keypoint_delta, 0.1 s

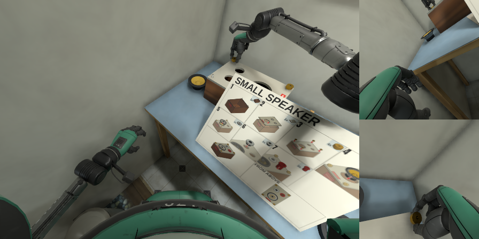R 265 375 615, 1 100 0, -8 0 100, 8, tips 7 28 125, 22 59 126, 6 44 69, -10 41 62, -22 41 56. L -176 533 247, 15 91 39, -35 41 -84, 46, tips 15 -17 124, 21 -77 125, 4 -77 125, -13 -77 121, -27 -79 109. Base. Head 0 50. Camera 527, -1 83 56, 100 1 0

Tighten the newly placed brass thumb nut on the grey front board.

R500500500499500508500500492t512513496i497489496m500500500r500500500l500500500 L500500500499502496502499504t500500500i500499501m501500500r500500500l500500500 B500500500
